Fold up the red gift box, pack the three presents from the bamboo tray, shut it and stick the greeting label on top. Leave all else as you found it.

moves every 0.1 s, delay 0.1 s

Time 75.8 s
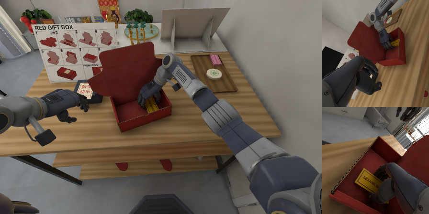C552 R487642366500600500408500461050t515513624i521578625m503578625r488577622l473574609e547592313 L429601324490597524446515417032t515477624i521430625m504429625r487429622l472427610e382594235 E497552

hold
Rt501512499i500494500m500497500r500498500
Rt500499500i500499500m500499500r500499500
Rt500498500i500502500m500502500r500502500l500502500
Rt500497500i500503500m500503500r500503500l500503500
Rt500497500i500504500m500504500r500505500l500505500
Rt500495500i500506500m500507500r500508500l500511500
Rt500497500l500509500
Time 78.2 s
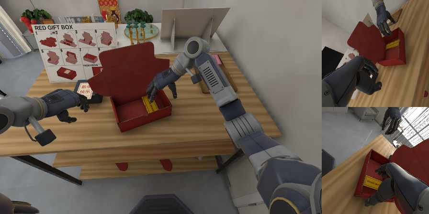C552 R508615352500600501400500493096t515490624i521602625m504603625r488602622l472600604e570606300 L429601324490597524446515417032t515477624i521430625m504429625r487429622l472427610e382594235 E497552

R551494468500525500500m500502500
R552495468499524500500e529518461
R552495469499524499500e540508460
R552495469499525499500e543502457
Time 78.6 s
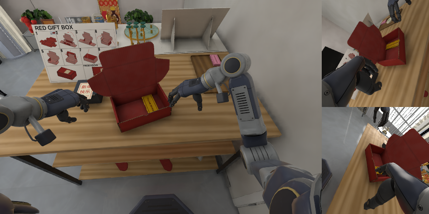C552 R527613340499600501403499526096t515488623i521604625m504606625r487607622l473602604e579614287 L429601324490597524446515417032t515477624i521430625m504429625r487429622l472427610e382594235 E497552

R551495468499524500500e540499452
R546495471499522500500e535495453
R538496476499518500500e527493460
R526497484499512500500e518493472
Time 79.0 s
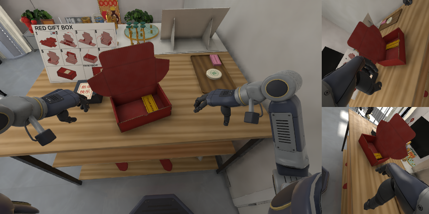C552 R548610327500600501419499558096t515488623i521604625m504607625r487607622l473602604e596614266 L429601324490597524446515417032t515477624i521430625m504429625r487429622l472427610e381594236 E497552

R512499493e509495487
R503500498499501500500 L500500500
hold
hold
